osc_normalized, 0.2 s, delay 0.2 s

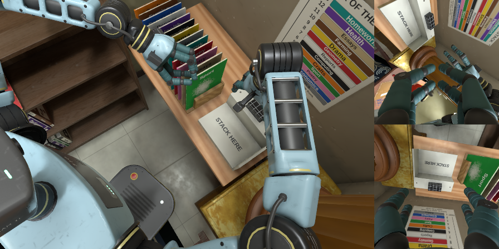R 568 -172 1166, 18 -4 -98, 13 99 -1, 103, tips 19 -60 131, 19 59 131, -19 59 131, -19 -59 131. L 487 -5 1211, 28 -79 -54, 62 -28 73, 5, tips 19 11 129, 19 -10 128, -19 -10 128, -19 10 128. Base. Camera 239 -181 1724, 25 18 -95, 65 -76 3

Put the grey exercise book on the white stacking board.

[0.078, -0.027, -0.110, -0.001, -0.029, -0.027, -0.85, 0.000, 0.000, 0.000, 0.000, 0.000, 0.000, 0.000, 0.000, 0.000, 0.000, 0.000, 0.000, -0.002, 0.025, -0.161, -0.184, 0.049, 0.135, 0.76, 0.000, 0.011, 0.006, 0.000, -0.020, 0.011, 0.000, -0.020, 0.010, 0.000, 0.020, 0.011, 0.000, 0.000, 0.000]
